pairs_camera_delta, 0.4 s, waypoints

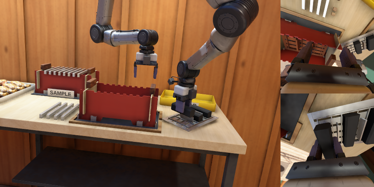R 187 63 1035, -7 95 31, 74 -16 65, 33. L 23 -87 1119, -7 97 25, 100 6 4, 81. Base. Camera 1219, 7 -97 -25

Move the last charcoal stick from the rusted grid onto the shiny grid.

R: position x=+0 y=+2 z=+0 rotation rx=+0.0 ry=+0.1 rz=+0.0 grip=-6 | L: position x=-84 y=+48 z=-64 rotation rx=-0.9 ry=+6.4 rz=+1.5 | base forward=+0 left=+0 turn_left=+0.0
